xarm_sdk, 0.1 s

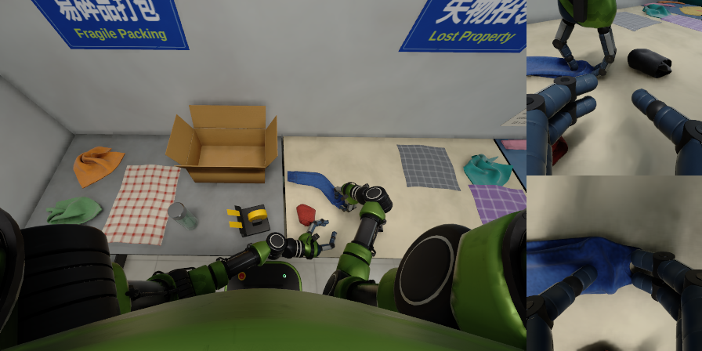R 434 -351 819, 7 4 -100, -86 -51 -8, 31, tips 0 -25 145, 12 23 146, -12 24 146. L 292 -257 890, 58 -78 -24, -80 -59 0, 32, tips 0 25 146, 12 -24 147, -12 -24 147. Base. Head 0 62. Camera 95 -1 1713, 47 0 -88, 0 -100 0
right.set_servo_cartesian([434.5, -350.7, 818.9, -175.2, -0.2, -59.5])
right.set_gripper_position(209)
right.move_thumb(0.0, -24.7, 145.5)
right.move_index(11.5, 23.4, 146.3)
right.move_middle(-11.5, 23.5, 146.3)
left.set_servo_cartesian([292.4, -256.5, 890.3, -179.9, -76.0, -53.6])
left.set_gripper_position(215)
left.move_thumb(0.0, 25.1, 145.6)
left.move_index(11.5, -23.6, 146.8)
left.move_middle(-11.5, -24.0, 146.5)
base.move(0.0, 0.0, 0.0)
head.move(0.0, 62.1)

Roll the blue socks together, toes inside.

right.set_servo_cartesian([436.8, -349.2, 816.2, -175.1, -0.1, -59.5])
right.set_gripper_position(146)
right.move_thumb(0.0, -19.7, 145.5)
right.move_index(11.5, 19.5, 146.3)
right.move_middle(-11.5, 18.6, 146.4)
left.set_servo_cartesian([292.8, -256.9, 890.1, -180.0, -76.0, -53.5])
left.set_gripper_position(219)
left.move_thumb(0.0, 25.9, 145.9)
left.move_index(11.5, -23.7, 146.9)
left.move_middle(-11.5, -24.4, 146.4)
base.move(0.1, 0.2, 0.0)
head.move(0.2, 62.1)
